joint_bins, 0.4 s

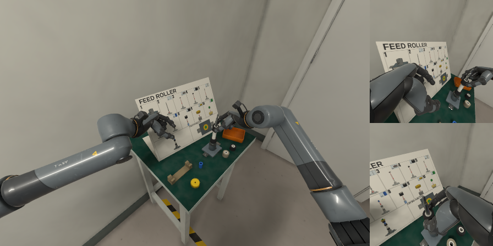R joints 35 35 -15 90 -125 67 -132, 641 -69 151, -1 66 -75, 98 -13 -12, 13, tips 17 26 123, 25 66 124, 6 45 63, -14 42 56. L joints 17 69 -28 134 40 -43 96, 551 120 188, 16 -74 -66, -98 -21 0, 24, tips 16 -18 123, 26 -74 125, 6 -44 75, -13 -40 66. Torso joints 587. Base. Head 7 39. Camera 135 11 573, 77 10 -63, 13 -99 0

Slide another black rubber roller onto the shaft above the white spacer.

127 128 127 127 128 126 127 0 127 122 130 129 134 130 128 128 128 128 128 128 128 128 128 128 128 128 128 64 128 128 128 128 128 128 128 128 128 128 128 128 128 128 128 128 128 128
